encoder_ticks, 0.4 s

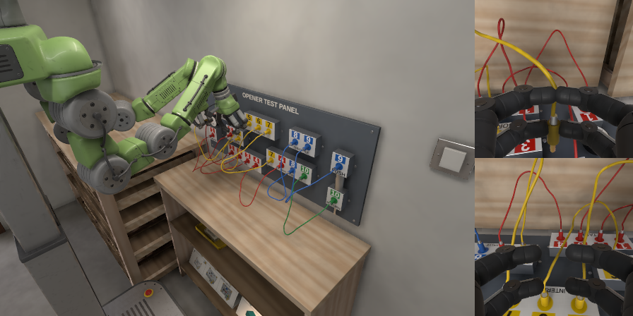R joints -10 0 83 43 113 148 36, 574 -138 333, 25 -8 -97, -1 100 -8, 21, tips 18 -18 131, 18 18 130, -18 18 131, -18 -18 131. L joints -21 6 75 39 99 156 37, 554 70 299, 14 17 -98, -1 99 17, 0, tips 19 7 130, 18 -4 130, -18 -11 130, -18 12 130. Torso joints 773. Base. Camera -50 -914 805, 54 67 -51, 76 -65 -6
1932,2043,2993,2542,3331,3727,2452,21,18,-18,131,18,18,130,-18,18,131,-18,-18,131,1806,2117,2902,2497,3178,3827,2472,0,19,7,130,18,-4,130,-18,-11,130,-18,12,130,773,0,0,2048

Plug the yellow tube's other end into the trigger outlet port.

2038,1872,3053,2690,3457,3670,2440,20,19,-19,131,18,19,130,-18,18,130,-18,-18,130,1790,2323,2764,2358,3245,3713,2587,0,19,-2,124,18,10,121,-18,3,122,-18,-3,122,771,0,0,2048
